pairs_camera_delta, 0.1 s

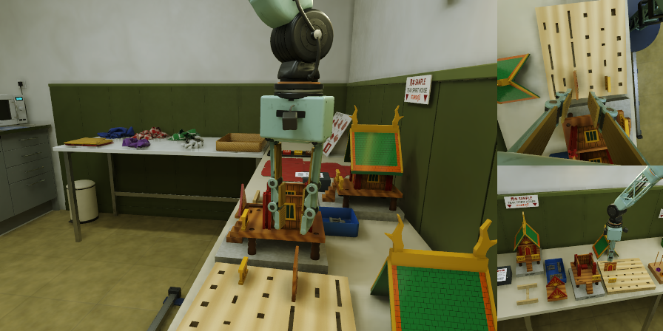R 89 105 640, -1 97 24, -90 -11 42, 40. Camera 427, 0 -97 -23

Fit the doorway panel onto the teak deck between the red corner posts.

position x=+5 y=+19 z=-10 rotation rx=-0.2 ry=-8.6 rz=-2.6
